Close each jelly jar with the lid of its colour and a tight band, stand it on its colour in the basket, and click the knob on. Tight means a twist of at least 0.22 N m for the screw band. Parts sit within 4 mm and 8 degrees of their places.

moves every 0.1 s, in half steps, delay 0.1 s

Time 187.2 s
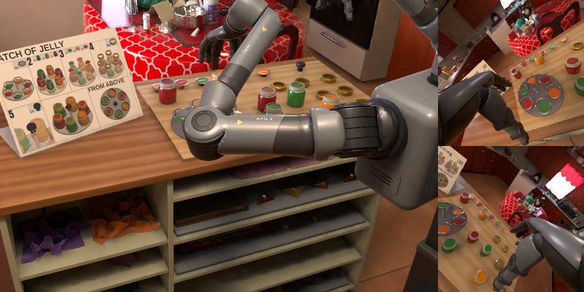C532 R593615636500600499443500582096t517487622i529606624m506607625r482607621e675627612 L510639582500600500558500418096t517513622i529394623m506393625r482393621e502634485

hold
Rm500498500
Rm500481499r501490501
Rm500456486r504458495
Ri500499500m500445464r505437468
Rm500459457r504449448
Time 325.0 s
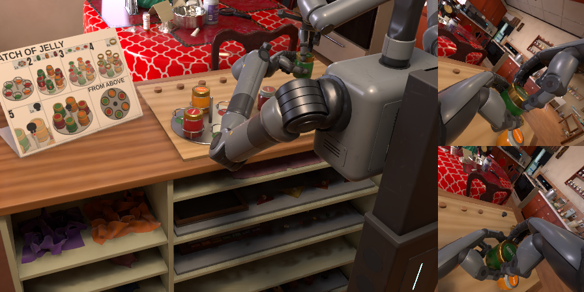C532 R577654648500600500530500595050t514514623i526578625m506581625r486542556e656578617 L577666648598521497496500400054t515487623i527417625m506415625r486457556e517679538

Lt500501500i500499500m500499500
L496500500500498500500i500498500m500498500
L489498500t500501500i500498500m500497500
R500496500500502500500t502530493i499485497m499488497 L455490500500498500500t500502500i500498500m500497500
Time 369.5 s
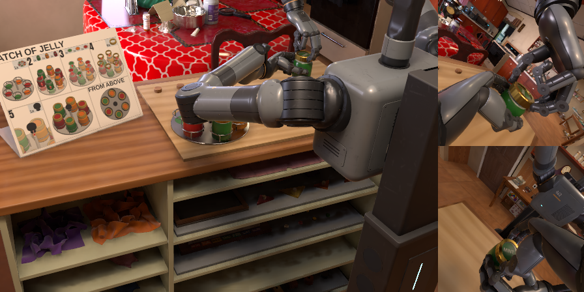C532 R577654647500600500540500408051t517513623i527580625m506580625r486543556e637592625 L576666648598521498498500400055t516487623i527416625m506415625r487460565e494648542

R504498499500602500500 Lt503472495i499515499r500500497
R502498499500602500500e591516508 Lt504472494i499517498m500517496r500500497
R503498501501602502500e607526505
R505498502501600502500 Lm500517497r500500497
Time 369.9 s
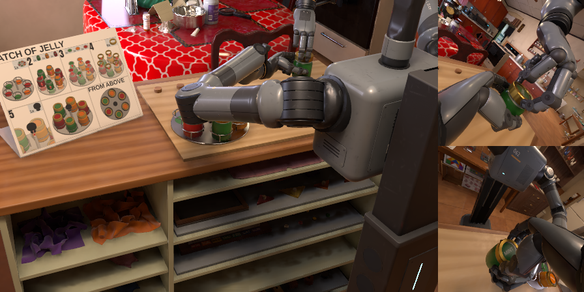C532 R577654647501600500466500406051t517513624i527580625m506580625r486543556e654594626 L576666647598521498498500400054t516486623i527416625m506416624r487460561e494648542

R504498500501602502500
R502496499501602502500e587474464 Lr500499497
R502496499503600501500
R502496499503596501500e564468456 L497500497500500500500
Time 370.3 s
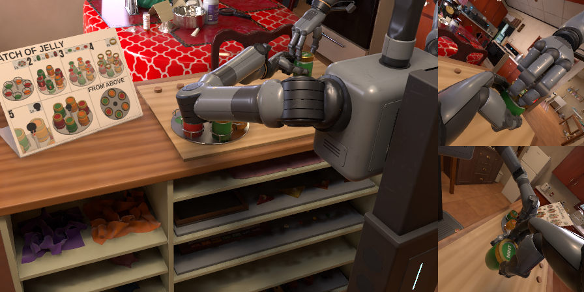C532 R577654647501600499415501448051t517513624i527580625m506580625r486543556e668591621 L577666648598521498498500400054t517486623i527416625m506416625r487459558e495648542

R503498501503592501500 L497500499r500499499
R503498501501584504500
R502498499501576504500e520466464
R499496498503570501500
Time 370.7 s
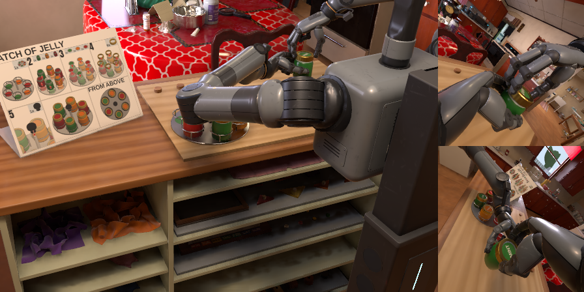C532 R577654647500600499401500511051t518513624i527580625m506580625r486543556e680584613 L577666648598521497497500400053t518486623i527416625m506416625r487458557e495648542

R499496496502568499500e508486486
R499498496500568500500t501530493i499486498e510514505
R500500500501572502500e503522514
R500498500501582502500
